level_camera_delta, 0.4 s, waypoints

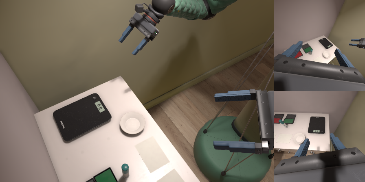R -32 592 673, -64 63 -44, -67 -17 72, 70. L 181 419 239, -90 39 21, 23 0 97, 110. Camera 858, 0 80 60, 100 0 0

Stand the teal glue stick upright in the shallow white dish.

R506536359509500481490 L500500500500500500500
